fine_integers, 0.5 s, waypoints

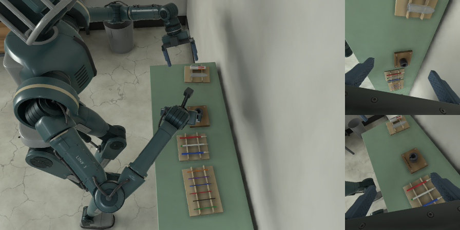R 463 -116 193, 16 64 -75, 97 -26 -2, 110. L 492 191 172, 24 -47 -85, 93 -13 34, 110. Base. Camera 374 -865 1154, 4 61 -79, 100 -8 0
46282,-11559,19316,-20562,-15684,-7575,11000,49245,19073,17181,20185,16232,-1482,11000,0,0,0

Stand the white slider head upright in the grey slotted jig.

46287,-11555,19348,-20560,-15684,-7575,11000,50468,23397,15932,25568,9930,2259,11000,-11,9,2
